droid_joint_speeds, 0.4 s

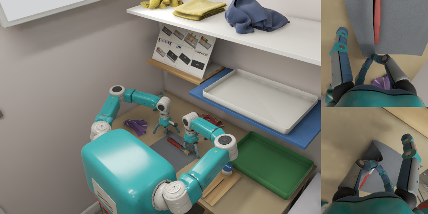R joints 100 24 -83 85 -84 81 100, 453 9 54, 0 0 -100, -94 34 0, 0, tips 0 -1 120, 76 0 122, 0 11 119, -76 0 122. L joints 85 61 -74 110 -87 85 -67, 448 212 61, 0 0 -100, -70 -71 0, 0, tips 0 -2 121, 75 0 122, 0 -14 121, -75 0 122. Torso joints 304. Base. Camera -340 -722 1153, 51 62 -59, 73 -68 -8

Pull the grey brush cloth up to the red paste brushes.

[-0.03, 0.02, -0.03, 0.18, -0.05, -0.05, 0.15, 1.00, 0.000, 0.000, 0.000, 0.000, 0.000, 0.000, 0.000, 0.000, 0.000, 0.000, 0.000, 0.000, -0.07, 0.04, -0.02, 0.20, -0.07, -0.05, 0.14, 1.00, 0.000, 0.000, 0.000, 0.000, 0.000, 0.000, 0.000, 0.000, 0.000, 0.000, 0.000, 0.000, 0.000, 0.000, 0.000, 0.000]
